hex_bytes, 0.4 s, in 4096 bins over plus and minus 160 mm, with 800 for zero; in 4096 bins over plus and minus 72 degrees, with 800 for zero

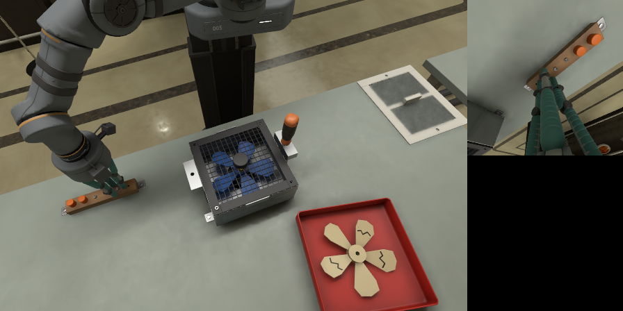R -348 655 287, 0 100 0, -94 0 -34, 20. Base. Camera 687, -4 86 50, 100 4 0

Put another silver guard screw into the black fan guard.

7FF8008058008007FDF24800800800
